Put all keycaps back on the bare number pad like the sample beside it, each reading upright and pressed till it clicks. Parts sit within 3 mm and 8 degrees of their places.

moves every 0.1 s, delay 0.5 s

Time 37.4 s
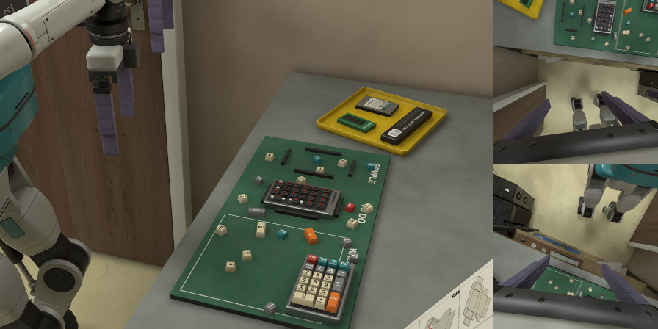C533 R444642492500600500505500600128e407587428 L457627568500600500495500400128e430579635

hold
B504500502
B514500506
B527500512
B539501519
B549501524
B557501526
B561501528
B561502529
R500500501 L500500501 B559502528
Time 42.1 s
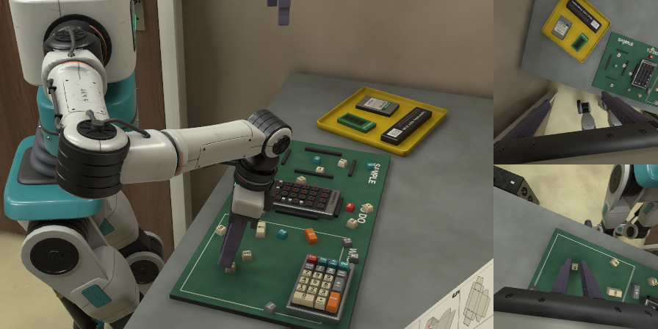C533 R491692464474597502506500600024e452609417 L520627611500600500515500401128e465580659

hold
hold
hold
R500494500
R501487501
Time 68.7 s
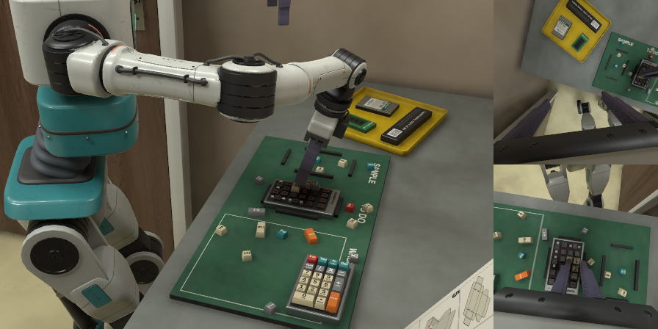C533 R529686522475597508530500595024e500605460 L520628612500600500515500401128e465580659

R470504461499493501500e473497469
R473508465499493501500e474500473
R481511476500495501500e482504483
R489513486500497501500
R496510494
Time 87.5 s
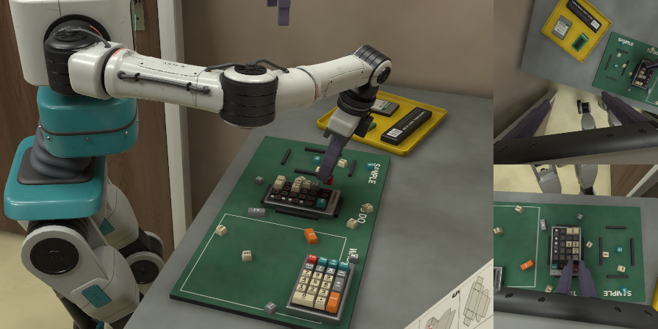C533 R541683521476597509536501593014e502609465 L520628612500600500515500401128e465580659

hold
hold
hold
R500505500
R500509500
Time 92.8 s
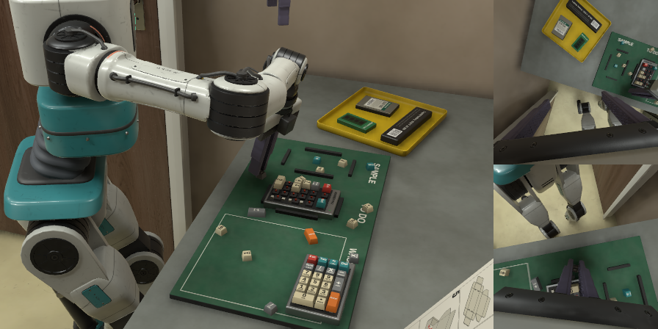C533 R509686533479597515558500581014e497609454 L520627612500600500515500401128e465580659

R520501477499492499500
R511503489
R504504496
R500503500
R499502501
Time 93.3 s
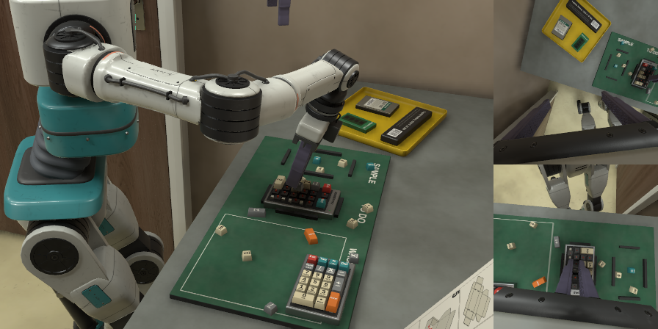C533 R528683512475596510535500594014e495609450 L520627611500600500515500401128e465580659

hold
hold
R500500500
hold
R500501500
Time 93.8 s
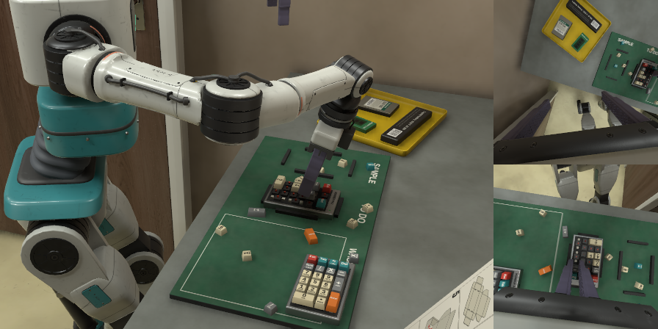C533 R531684509476597508531500595014e495609450 L520627612500600500515500401128e465580659

R500504500
R500507501
R500508501
R500507500
R500507500
R500508500e500499500
R500510500
R500512500
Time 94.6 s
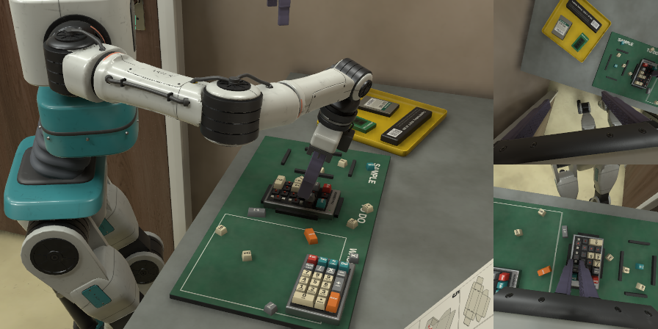C533 R531686509475597508531500595014e495610451 L520627611500600500515500401128e465580659

R500512500
hold
hold
R500506500
R500502500500500500510
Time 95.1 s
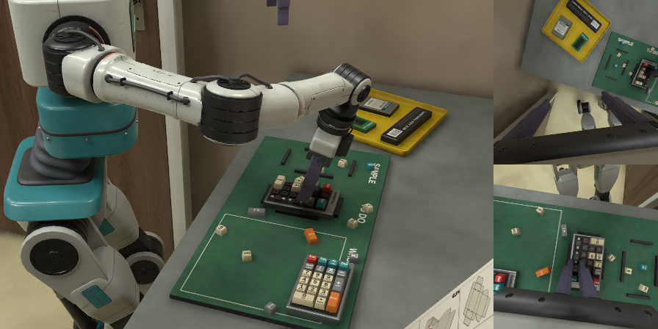C533 R531688509476597508532500595014e495610451 L519627612500600500515500401128e465580659

R500501500
hold
hold
R500500500
hold
hold
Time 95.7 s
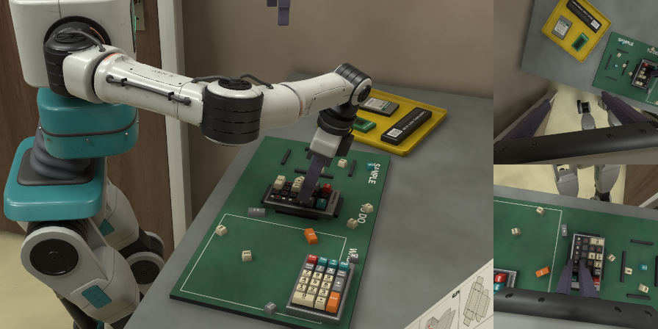C533 R531688509476597508531500595014e495610451 L520628612500600500515500401128e465580659

hold
hold
R500496500
R498493500500499500500
R490492499500498500500
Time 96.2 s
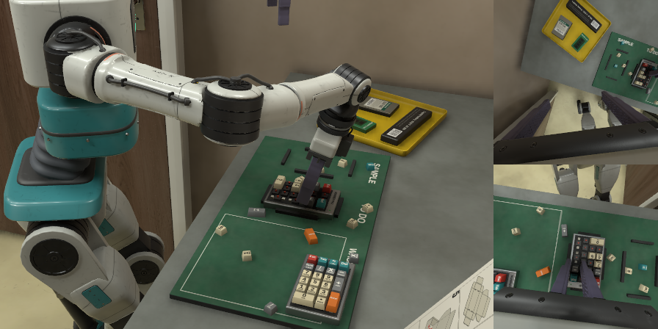C533 R531688509476597508531500595024e495610451 L520627612500600500515500401128e465580659

R479494497500496500500
R466496495500493500500
R457499494500490501500
R456503494500490501500
R460508494500491501500
R472512496500493501500
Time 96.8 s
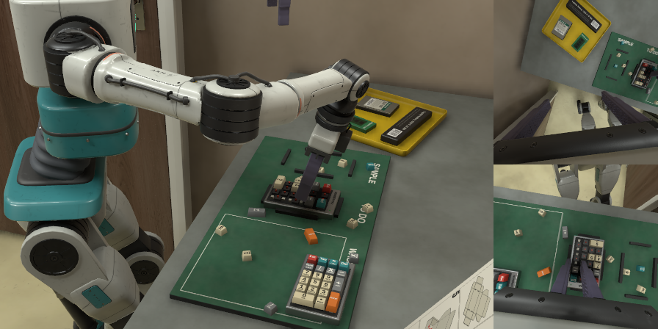C533 R527685509476597507529500596024e493608448 L520628612500600500515500401128e465580659

R485513498500495501500
R494510499e500500500
R498505500
hold
hold
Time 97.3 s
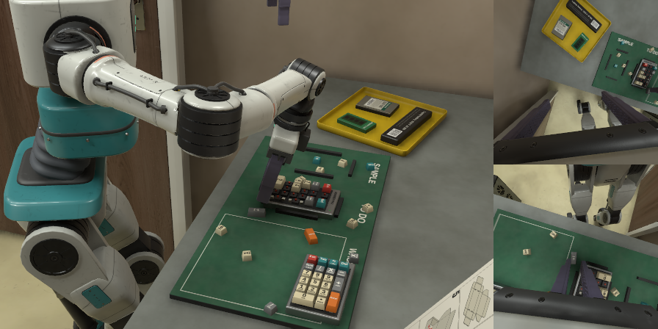C533 R506687506475597503513500599024e486610439 L520627612500600500515500401128e465580659

R501500500
hold
R500501500
R500506500
R500510500
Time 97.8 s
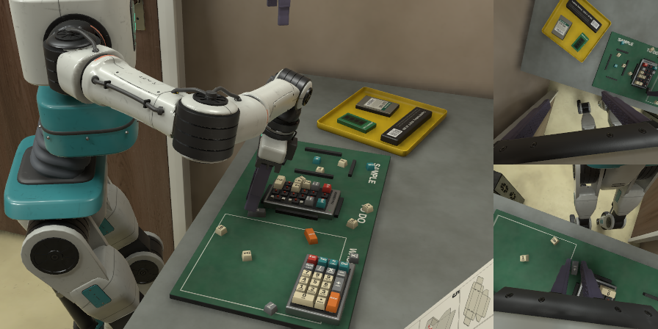C533 R503691506474597502510500599024e486610439 L520628612500600500515500401128e465580659

R500508500
hold
hold
R500500500500500499484
hold
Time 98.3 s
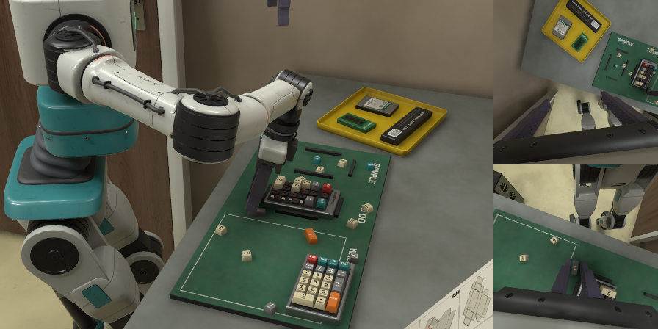C533 R504692506474597503510500599024e487611439 L520627612500600500515500401128e465580659

hold
hold
hold
hold
R500493500
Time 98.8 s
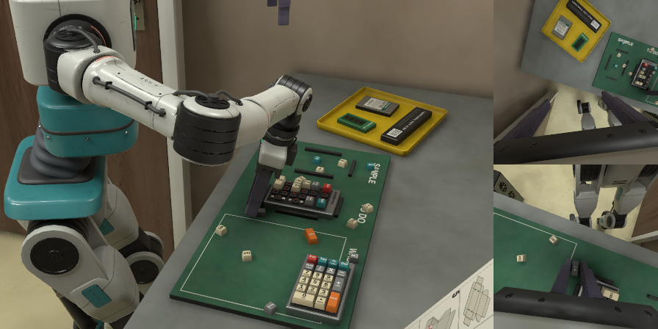C533 R504694506475597502510500599022e486611439 L520627612500600500515500401128e465580659

R501486500500501500500
R507480502500503500500
R515477505500506501500
R531482509500510501500
R543491513500513500500
R539497511500511500500
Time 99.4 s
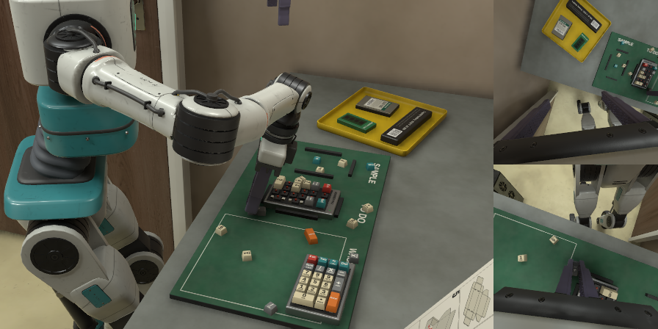C533 R504691506475597503511500599014e486610439 L520627612500600500515500401128e465580659

R528500508500507499500
R514502504
R504504501500501499500
hold
R500502500
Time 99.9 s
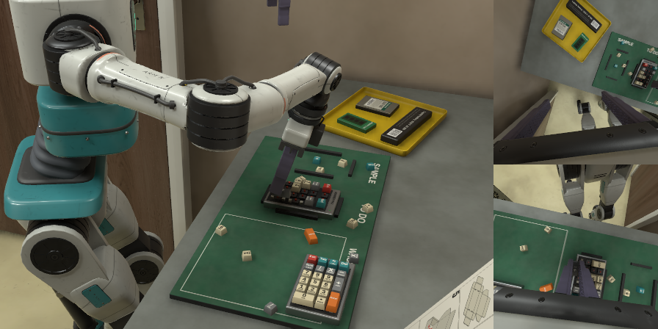C533 R520683510474596507528500596014e492608446 L520628612500600500515500401128e465580659

hold
hold
hold
R500505500
R501509500e501499501
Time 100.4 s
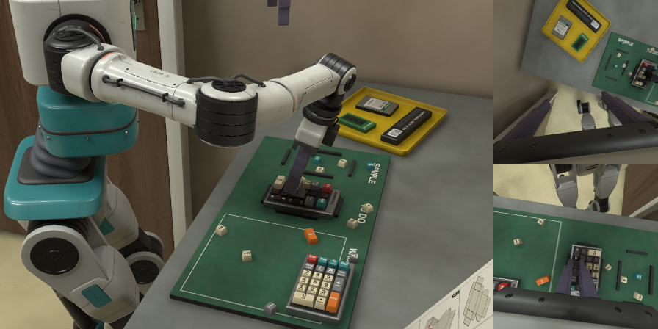C533 R524684511476597508531500595014e493609448 L520627611500600500515500401128e465580659

R501509500e501501502
R501506500e500502500
R499507500
R500507500
R500510500
R500512500
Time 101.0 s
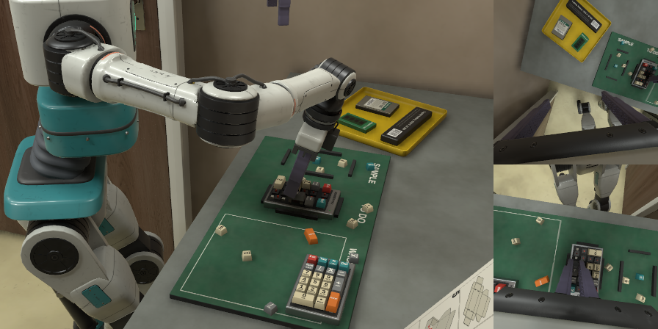C533 R524687511476597508531500595014e494609449 L520627612500600500515500401128e465580659

R500512500
hold
hold
R500506500
R500501500500500500510
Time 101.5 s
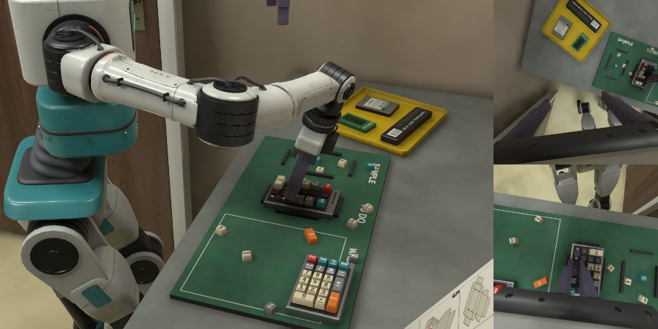C533 R524688511476597508531500595014e494610449 L519627611500600500515500401128e465580659

hold
R500500500
R500500500
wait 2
R500496500
R500492499500501500500
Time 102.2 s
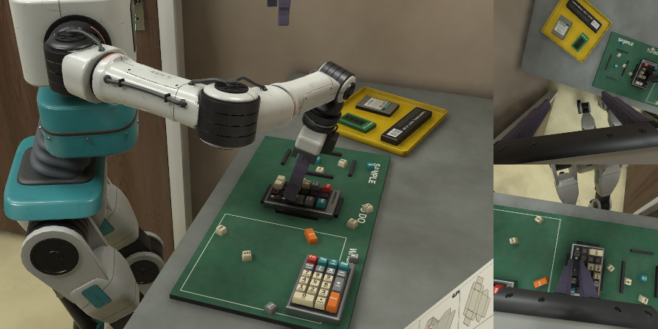C533 R524689511476597507531500595024e494610449 L520628612500600500515500401128e465580659

R502491494500507500500
R504494488500515500500
R507496480501526500500
R509498474501534500500
R510500471500537501500
R510502471500537501500e479497477
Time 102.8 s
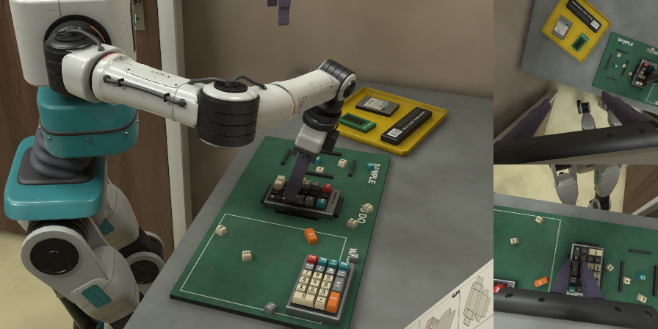C533 R524686511476597508533500595024e493609447 L520627612500600500515500401128e465580659

R510505473500535500500
R509509476500531500500
R507512484500524500500
R504511492500516500500
R501507497499508500500
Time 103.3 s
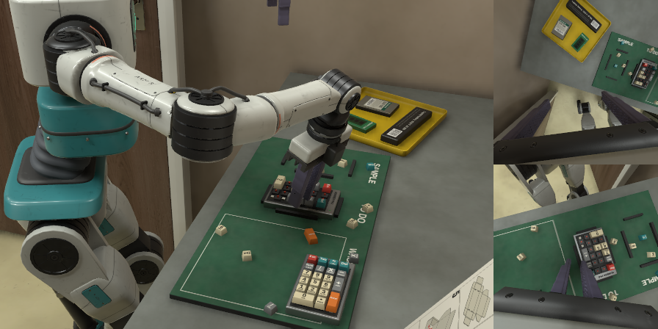C533 R528685498484597520578500562024e482608435 L520627611500600500515500401128e465580659

R500504500
hold
R500501500
hold
hold
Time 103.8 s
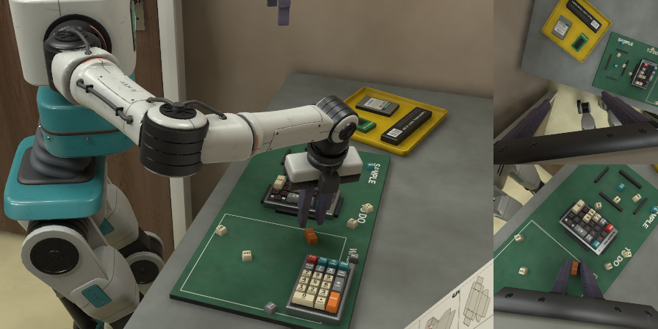C533 R532690489494597525598500521024e476610429 L520628612500600500515500401128e465580659

hold
R500506500
R500511500500500500484
R500508499
hold
R500500500
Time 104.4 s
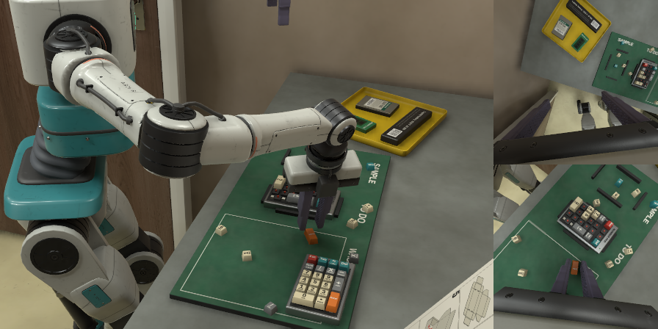C533 R532691489494597525598501521024e476610430 L520627612500600500515500401128e465580659

hold
hold
hold
hold
R500494500
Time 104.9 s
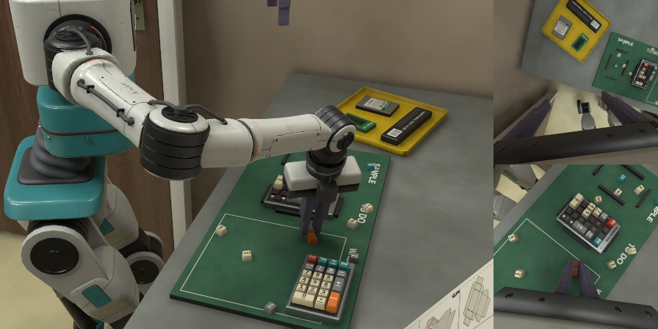C533 R532694489494597525598501521014e476611430 L520627612500600500515500401128e465580659

R500487500500499500500
R498482503500493500500
R494482508500485500500
R487484519500474500500
R481487528500466500500
R478493532500463500500e521496518
R477497533500463501500e522497521
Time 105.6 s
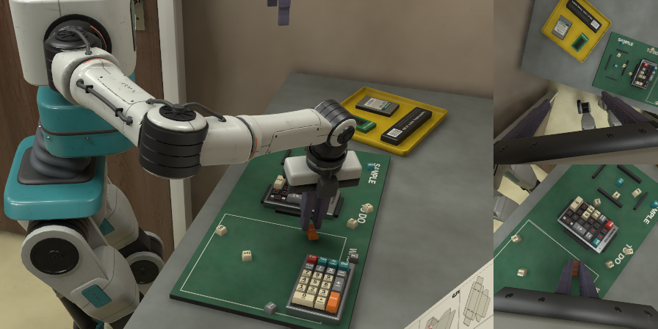C533 R532689489493597525597500525014e476610430 L520627611500600500515500401128e465580659

R479499531500465501500e521498524
R481500529501469500500e519499522
R485500522501476500500
R490500515500484500500
R495502508500492500500
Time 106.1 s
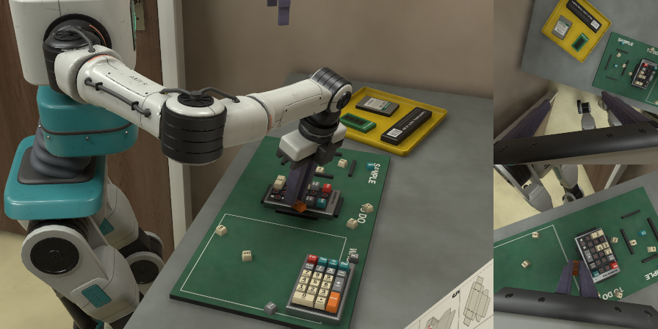C533 R522683504481597516565500576014e485608438 L520627612500600500515500401128e465580659

R499504503
R500503500
R500502499
hold
hold
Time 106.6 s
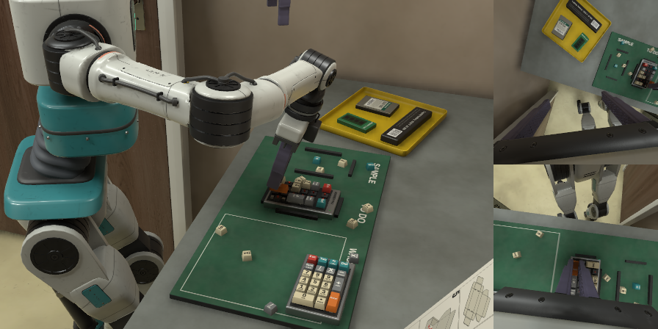C533 R515683514476597508531500595014e492607446 L520627612500600500515500401128e465580659

hold
R500504499
R501508499
R501509499
R500507500
R500507500
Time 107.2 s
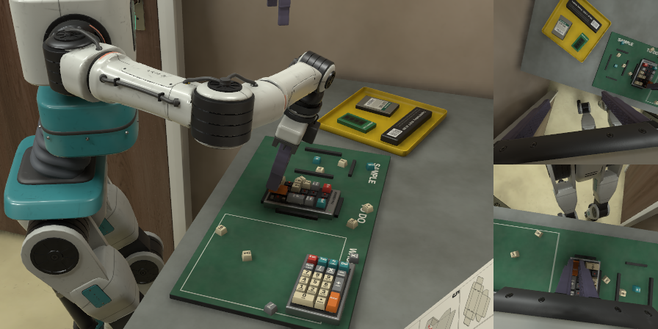C533 R515684514476597508531500595014e492608446 L520627612500600500515500401128e465580659

R500507500
R500510500
R500512500
R500512500
hold
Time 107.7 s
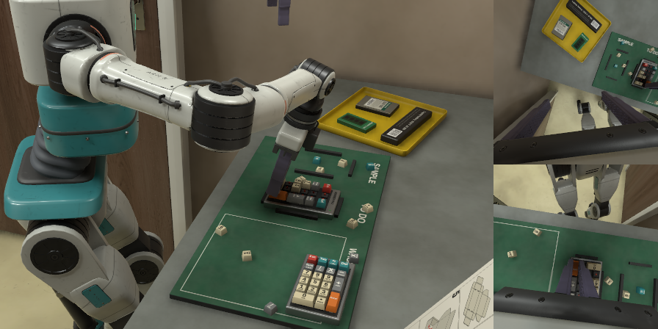C533 R515688514476597508531500595014e492610446 L520627612500600500515500401128e465580659

hold
R500506500
R500501499500500500510
R500500500
hold
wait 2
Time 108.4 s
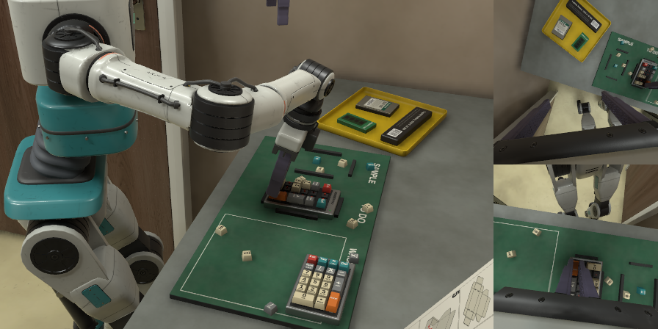C533 R515688514476597508531500595014e492610446 L519627612500600500515500401128e465580659

hold
hold
hold
R500496500
R502493500500501500500
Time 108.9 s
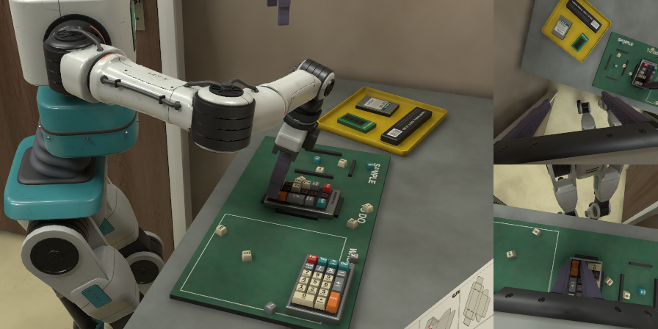C533 R515688514476597508531500595024e492610446 L520627612500600500515500401128e465580659

R513492499500505500500
R527493499500510500500
R542496499500517500500
R554498499500523500500e511499517
R558500498500526500500e513498521
R559501498500526500500
R557504498500524499500
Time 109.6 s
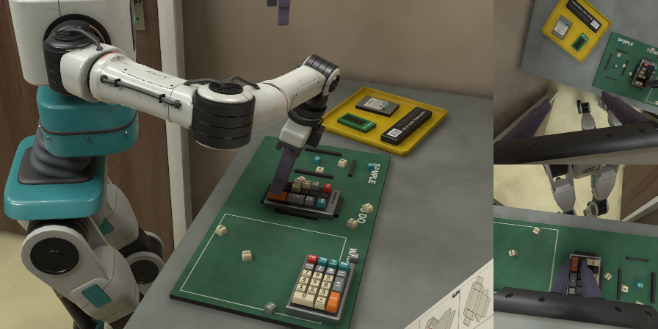C533 R521685514476597510538500592024e493609447 L520627611500600500515500401128e465580659

R552507498500522499500
R537512498500517499500
R522515499499511499500
R510511499499506499500
R503505500
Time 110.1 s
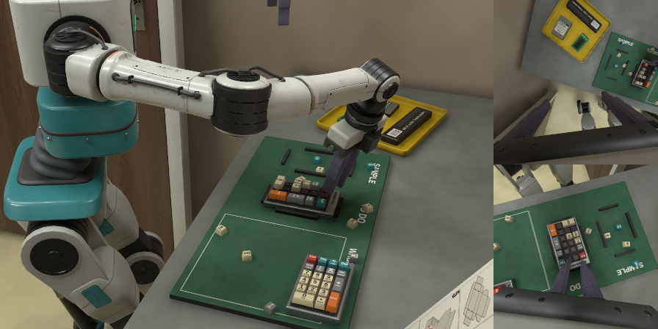C533 R551685513482596519575501566024e500610460 L520627612500600500515500401128e465580659

R501502500500500499500
R500501500
hold
hold
R500506500
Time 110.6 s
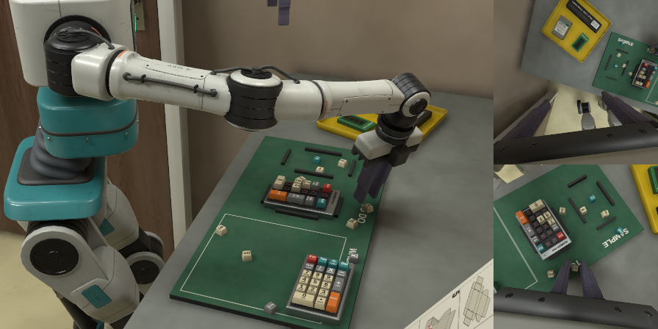C533 R562690512486597522586501551024e503614469 L520627612500600500515500401128e465580659

R500510500500500500484
R500508500
hold
hold
hold
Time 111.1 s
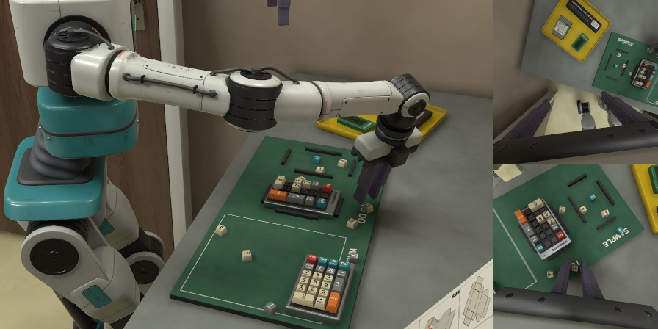C533 R562691512487597522586500551024e503614469 L520627612500600500515500401128e465580659

hold
R500494500
R499487500500501500500
R493481502500506500500
R484479503500512500500
R471483506500518500500
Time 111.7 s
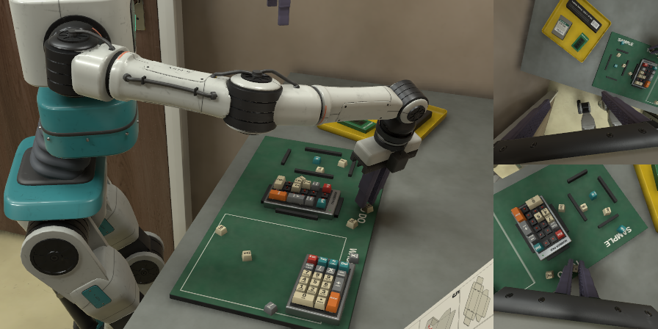C533 R562693512487597522586500551014e503615469 L520627612500600500515500401128e465580659

R460490508501522500500
R452495510501525501500
R446498511501529501500
R444499511500529501500e477490470
R446500511501528501500
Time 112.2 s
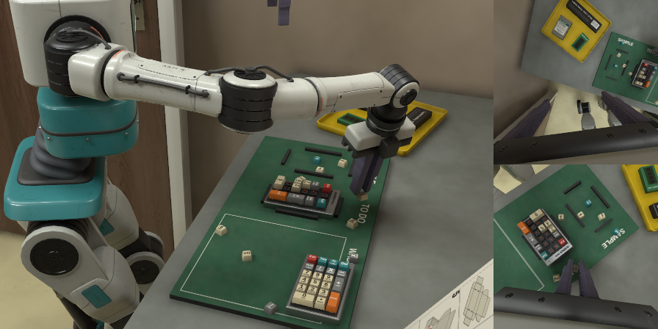C533 R555685514491597523593500536014e499609457 L520627612500600500515500401128e465580659

R454500509501523502500
R466500507500516502500
R480501504500510501500
R491504502
R497504500
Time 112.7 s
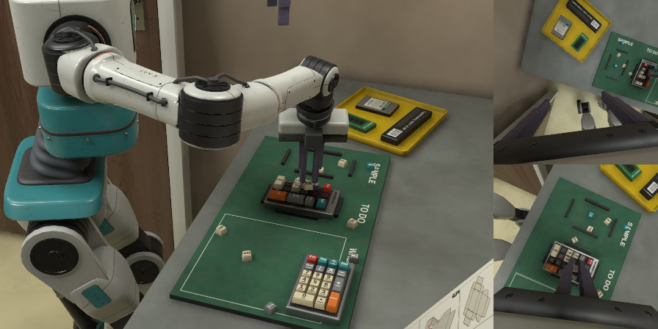C533 R528683519505597525599499485014e486605439 L520627611500600500515500401128e465580659

R500503500
hold
hold
hold
R500504500
